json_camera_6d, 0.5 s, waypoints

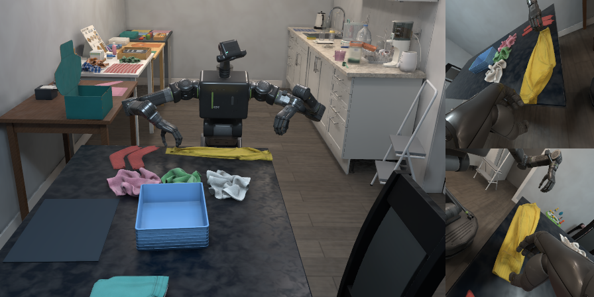R -262 -25 2276, 6 93 37, 100 -5 -3, 45, tips 15 17 124, 21 77 126, 4 77 126, -13 77 122, -28 80 110. L 301 -89 2267, -2 93 37, 81 -20 55, 31, tips 15 -24 124, 21 -70 126, 4 -70 125, -13 -71 122, -28 -72 109. Base. Camera 1632, 2 -93 -37
{"right": {"position": [-0.262, -0.025, 2.276], "rotation": [0.008, -0.375, 0.927, 0.998, -0.048, -0.028], "gripper": 0.045, "thumb": [0.015, 0.017, 0.124], "index": [0.021, 0.077, 0.126], "middle": [0.004, 0.077, 0.126], "ring": [-0.013, 0.077, 0.122], "little": [-0.028, 0.080, 0.110]}, "left": {"position": [0.301, -0.089, 2.267], "rotation": [-0.587, -0.310, 0.748, 0.810, -0.201, 0.551], "gripper": 0.031, "thumb": [0.015, -0.024, 0.124], "index": [0.021, -0.070, 0.126], "middle": [0.004, -0.070, 0.125], "ring": [-0.013, -0.071, 0.122], "little": [-0.028, -0.072, 0.109]}, "base": [0.000, 0.000, 0.000]}

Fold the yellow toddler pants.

{"right": {"position": [-0.257, 0.002, 2.287], "rotation": [-0.001, -0.369, 0.929, 0.998, -0.061, -0.023], "gripper": 0.046, "thumb": [0.015, 0.017, 0.124], "index": [0.021, 0.077, 0.126], "middle": [0.004, 0.077, 0.126], "ring": [-0.013, 0.077, 0.122], "little": [-0.028, 0.080, 0.110]}, "left": {"position": [0.301, -0.089, 2.267], "rotation": [-0.587, -0.310, 0.748, 0.809, -0.202, 0.551], "gripper": 0.031, "thumb": [0.015, -0.024, 0.124], "index": [0.021, -0.070, 0.126], "middle": [0.004, -0.070, 0.125], "ring": [-0.013, -0.071, 0.122], "little": [-0.028, -0.073, 0.109]}, "base": [0.000, 0.000, 0.000]}
